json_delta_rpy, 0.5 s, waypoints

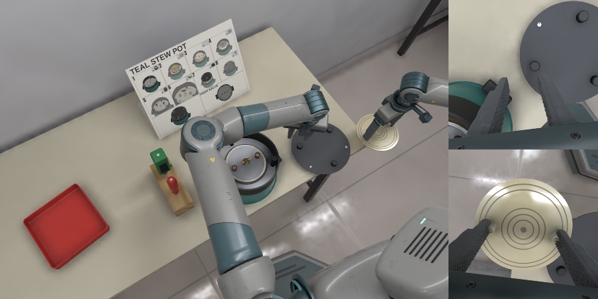R 486 -420 105, 0 0 -100, -16 99 0, 101. L 560 -132 127, 13 -8 -99, -50 -87 1, 44. Base. Camera 121 308 1227, 40 -15 -91, -36 -93 0

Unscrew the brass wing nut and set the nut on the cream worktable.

{"right": {"position": {"x": 32.1, "y": 133.6, "z": -12.9}, "rotation": {"roll": 0.2, "pitch": 0.0, "yaw": 0.1}, "grip": 0.71}, "left": {"position": {"x": -10.8, "y": 115.0, "z": 69.2}, "rotation": {"roll": 2.4, "pitch": 5.0, "yaw": 29.2}}, "base": {"forward": 0.0, "left": 0.1, "turn_left": 0.0}}
